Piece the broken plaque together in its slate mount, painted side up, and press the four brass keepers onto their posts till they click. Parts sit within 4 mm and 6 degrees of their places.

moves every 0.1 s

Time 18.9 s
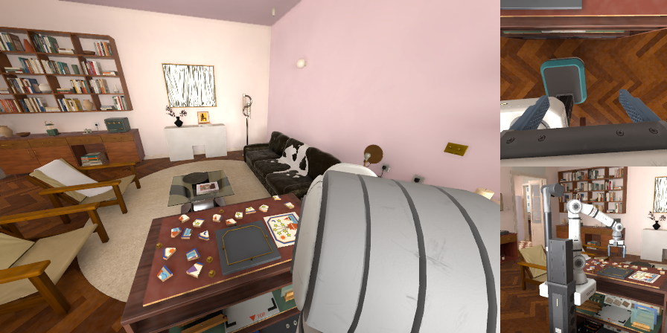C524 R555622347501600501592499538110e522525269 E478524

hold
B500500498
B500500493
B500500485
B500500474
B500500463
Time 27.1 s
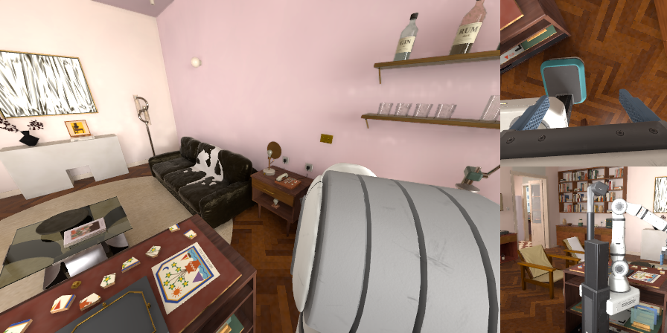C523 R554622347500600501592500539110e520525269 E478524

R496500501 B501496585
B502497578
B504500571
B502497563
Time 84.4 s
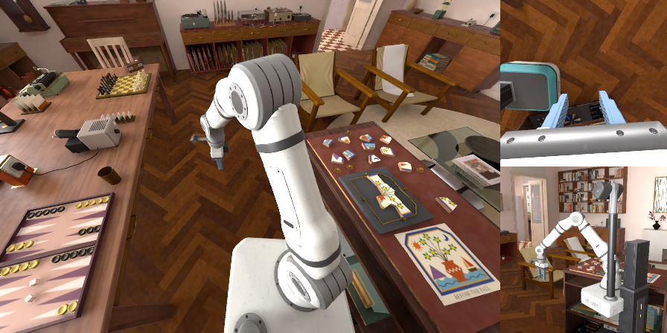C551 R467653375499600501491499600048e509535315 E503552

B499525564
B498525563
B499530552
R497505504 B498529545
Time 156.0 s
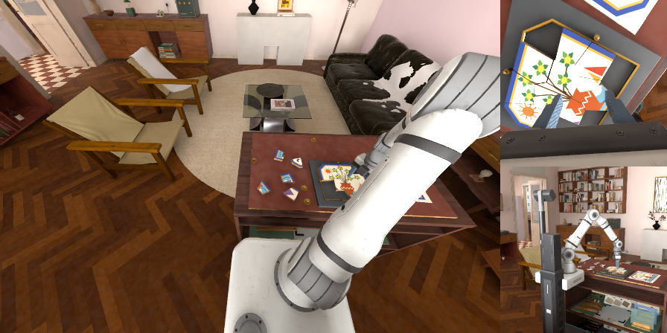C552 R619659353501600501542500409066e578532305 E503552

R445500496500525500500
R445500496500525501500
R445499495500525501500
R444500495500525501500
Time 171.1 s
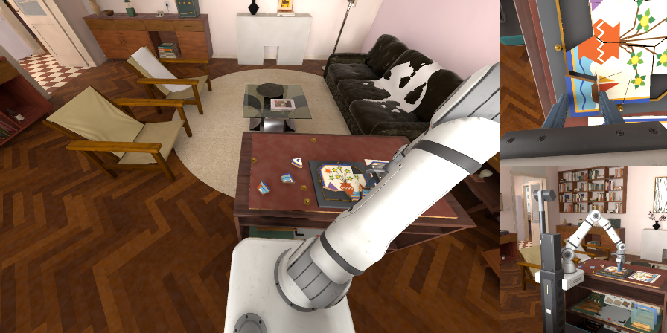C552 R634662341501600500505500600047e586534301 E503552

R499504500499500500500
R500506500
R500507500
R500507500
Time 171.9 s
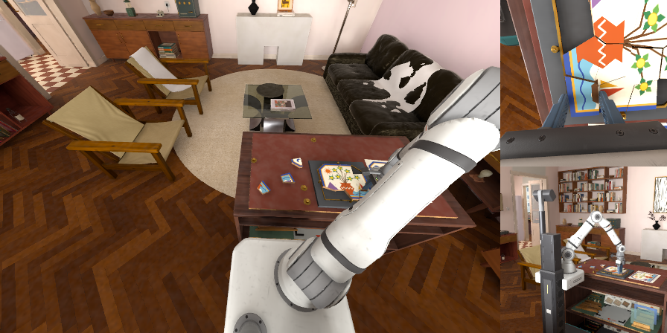C552 R634667341501600499505501600047e588536303 E503552

R500502500
hold
R500500500500500500510
R500500500500500500504
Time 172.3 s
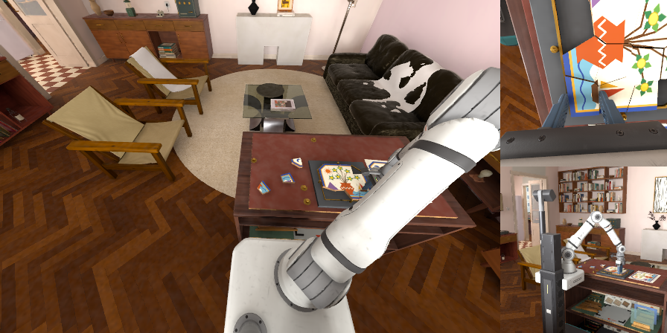C552 R634667341501600499505501600047e589536303 E503552

hold
hold
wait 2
R500496500
R500491500
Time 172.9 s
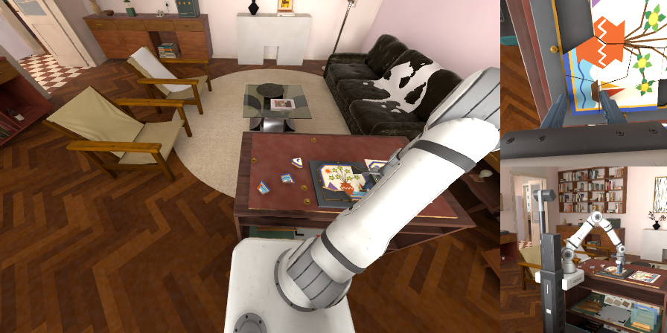C552 R634667341501600499505500600051e588536303 E503552

R500485500
R499482500
R494484505500502500500
R487489510500504500512
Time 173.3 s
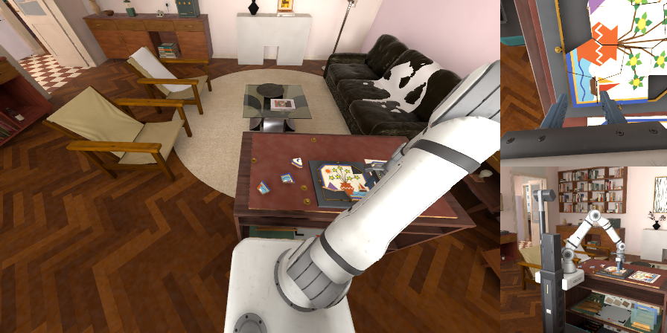C552 R633660342501600500506500600051e585533301 E503552

R476494519500507500500
R467498526500509500500
R460500531500511500500
R458500534500511500500
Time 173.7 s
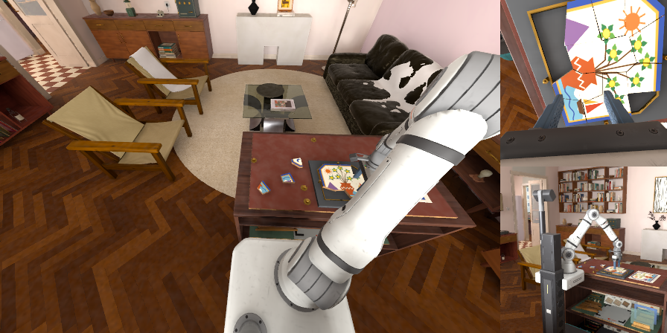C552 R620659352501600499518500598063e578532305 E503552

R458500534500512500500
R458500534501512500500
R458500534501512500500
R457500534501511501500
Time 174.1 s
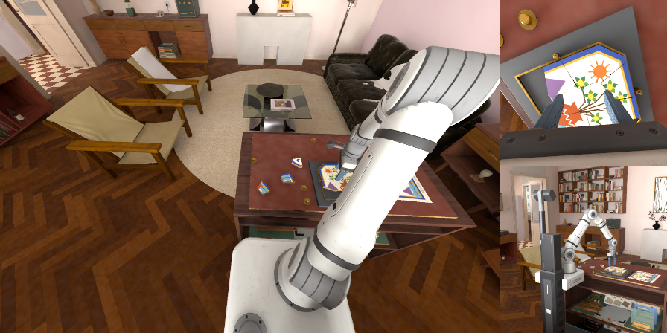C552 R602659366501600500535500594063e570532312 E503552

R457502534500511501500
R457504534500512500500
R458506534501512500500
R458508533501512500500
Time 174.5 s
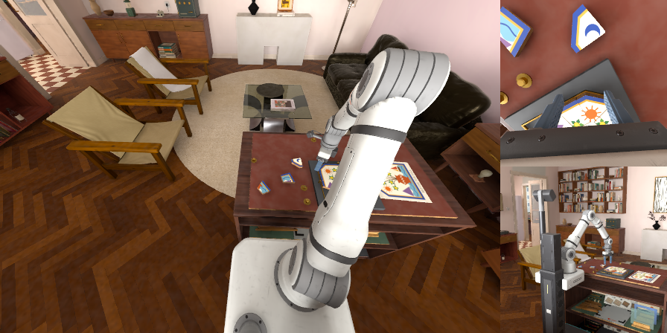C552 R584661381501600500550499587063e562535320 E503552

R460510532501511501500
R463510530501510501500
R472507523501508500500
R481504514500506500500
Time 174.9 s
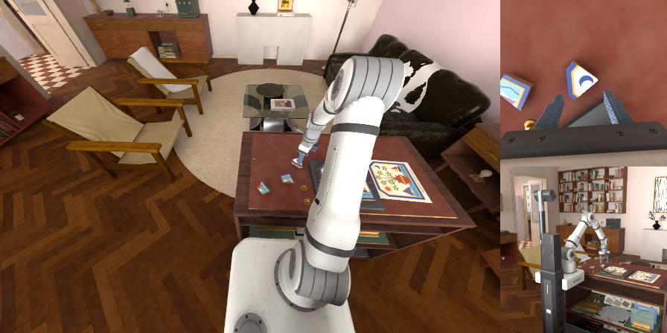C552 R569664393501600501562499578063e555540328 E503552

R491502506
hold
R500500500
hold
hold
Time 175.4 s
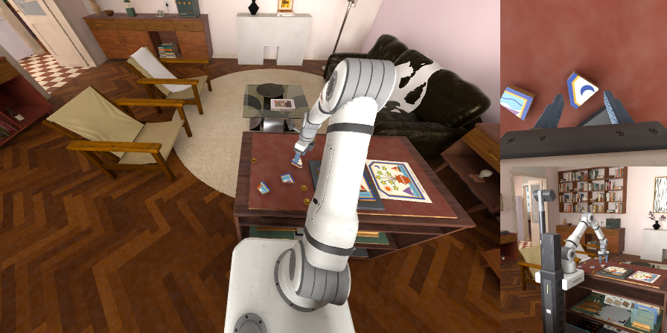C552 R567665395501600501564499577063e554541329 E503552

R500503500
R500506500
R500510500501500501500
R500512500
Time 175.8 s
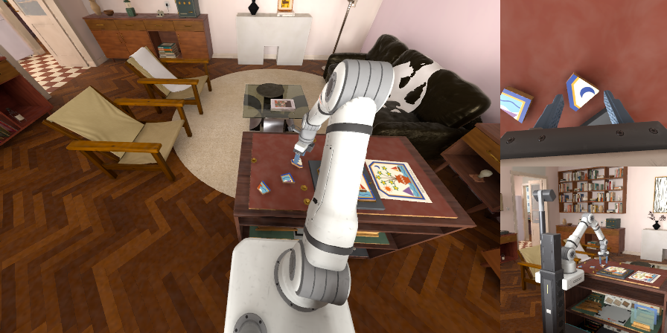C552 R567667395500600501564499577063e554542330 E503552

R500512499
R500510500
R500507500
R500504500
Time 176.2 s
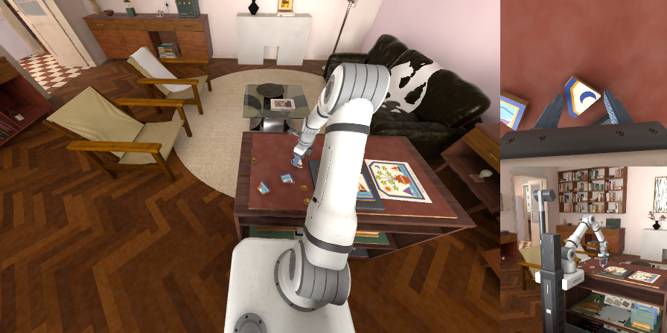C552 R567672395500600502564499577063e555544333 E503552

hold
hold
R500500500500500500488
hold
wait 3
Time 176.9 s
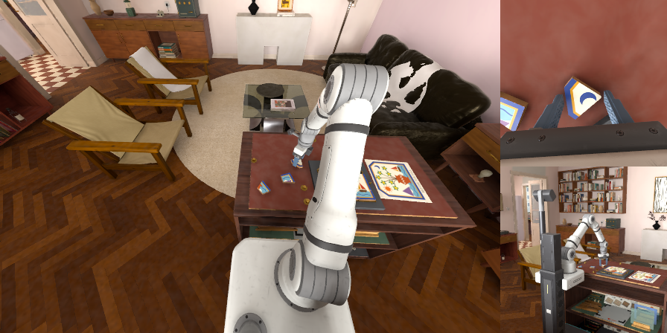C552 R567672395500600502564499577062e555545333 E503552

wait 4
R500499500500500500496
hold
hold
hold
R500496500
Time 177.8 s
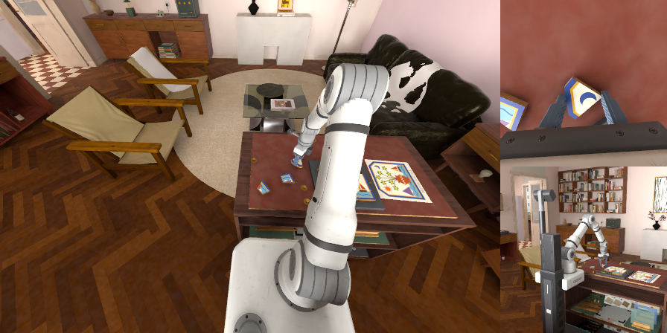C552 R567672395500600501564499577054e555544333 E503552

R500491499
R500485499
R501481500500501500500
R505478500500506500500
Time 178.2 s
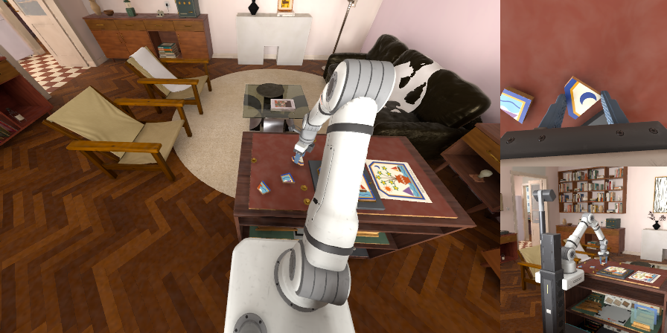C552 R567666395500600502565499576054e554542330 E503552

R509479498500513500500
R516482495500523499500
R522488493500531499500
R526494493500536500500
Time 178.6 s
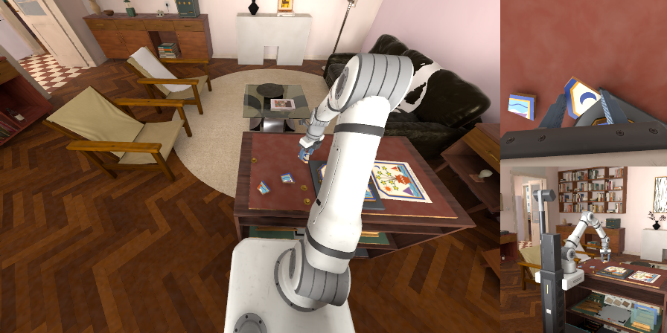C552 R574659392501600502588498548054e556538325 E503552

R528498492500538500500
R529500492500539500500
R528500492500539500500
R528500492500539500500
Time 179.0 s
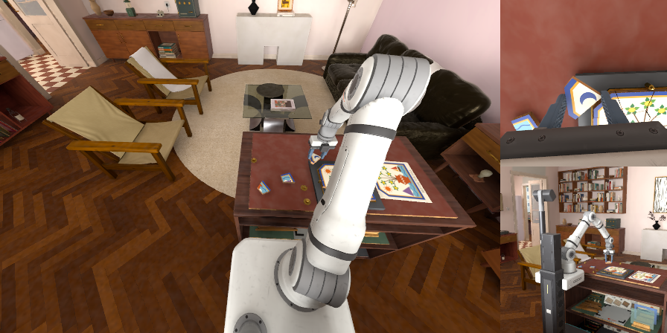C552 R586659389501600502600499493054e562538324 E503552

R528500492500539499500
R529500492500538499500
R529500492500538500500
R529500492500539500500
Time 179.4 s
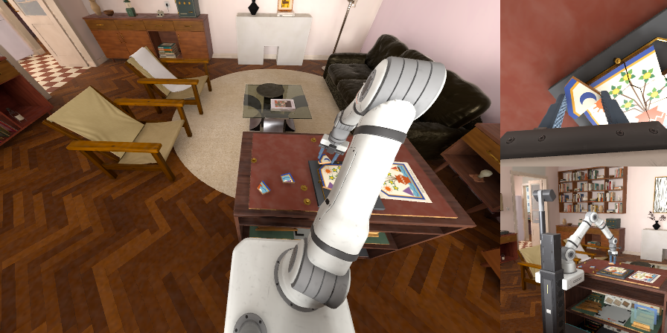C552 R598659386501600501581499441054e567539322 E503552

R528499492500539500500
R528499492500539499500
R528500492500539500500
R528500492501538500500
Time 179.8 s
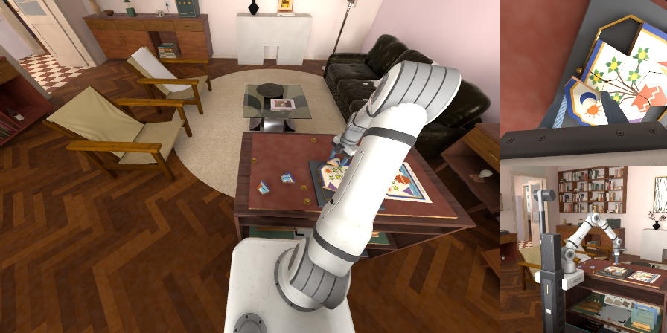C552 R610659382501600500536500407054e573540321 E503552

R528500492501538500500
R528500492500539500500
R529501492500539500500
R529503492500539500500
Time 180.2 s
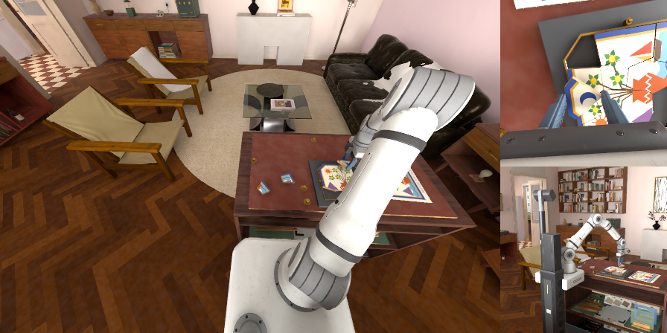C552 R622659379501600500481501402054e580542320 E503552

R528504492500538500500
R526505493500537500500
R524504493501535500500
R519503494501528500500
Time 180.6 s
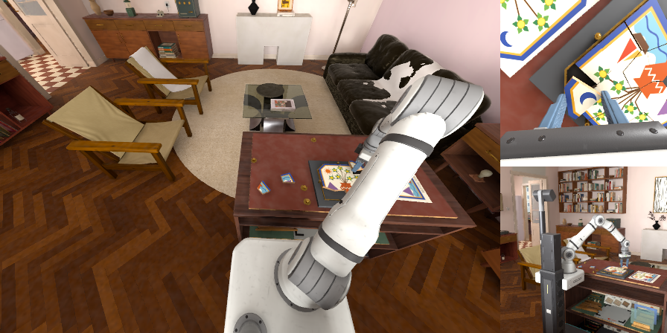C552 R633661376500600501435501424054e586545319 E503552

R513502496500519500500
R506501499500509499500
hold
R499499500500500500500
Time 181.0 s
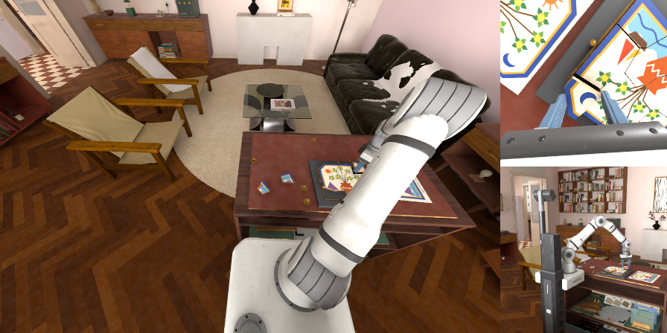C552 R635662375501600501426501433054e588546319 E503552

hold
R500500500
hold
R500502500
R500505500
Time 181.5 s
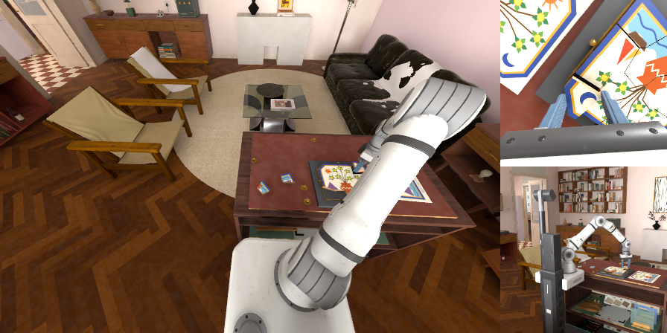C552 R635662375501600501426501433054e588546319 E503552

R500507500
R500507500
R500506500
R500505499
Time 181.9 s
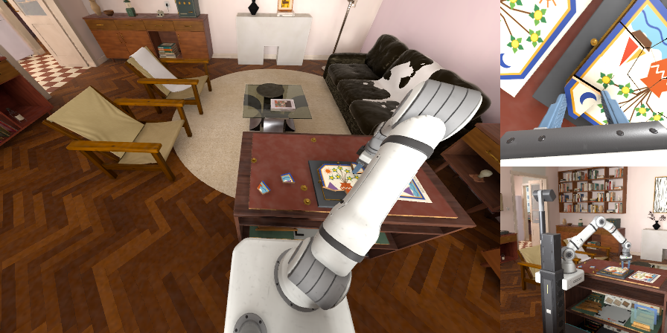C552 R635665375501600501426501433054e589548320 E503552

R499505499
R499504499
R499503499
hold
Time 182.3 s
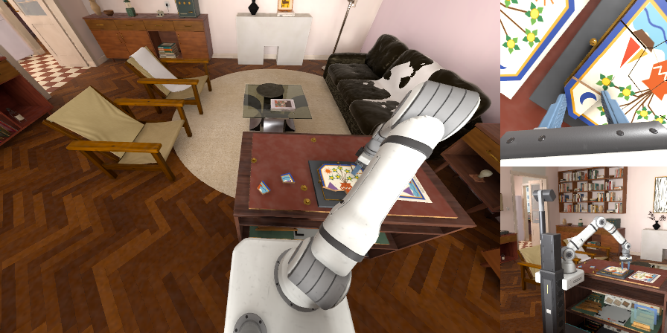C552 R635667375501600500426501433054e589548320 E503552

R500501500
R500500500500500499510
R500500500500500499504
hold
